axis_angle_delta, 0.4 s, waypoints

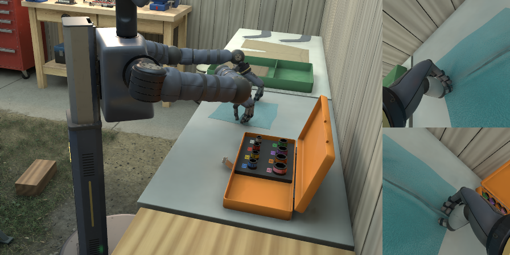R 559 58 15, 1 0 -100, 79 -61 1, 17, tips 15 19 124, 21 52 126, 4 51 125, -13 47 122, -27 50 110. L 705 249 16, 1 -1 -100, -79 61 -1, 2, tips 15 -32 125, 21 -49 125, 4 -50 126, -12 -48 122, -28 -49 109. Base. Camera -197 -1342 726, 31 84 -44, 95 -32 5

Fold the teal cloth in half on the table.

right position: 0.1 0.0 -0.4; rotation: 0.46 0.55 0.70 0.8; gripper: 0.0; thumb: 0.1 2.5 -0.5; index: -0.1 -1.2 -0.4; middle: 0.1 -0.7 -0.2; ring: 0.0 0.0 0.0; little: 0.0 -0.1 0.0
left position: 0.0 0.1 -0.8; rotation: 0.66 0.48 0.58 0.6; gripper: 0.0; thumb: 0.4 -3.6 -1.6; index: -0.2 1.8 -0.8; middle: 0.1 0.9 -0.5; ring: 0.0 0.1 0.0; little: 0.0 0.1 0.0
base: 0.0 0.0 0.0
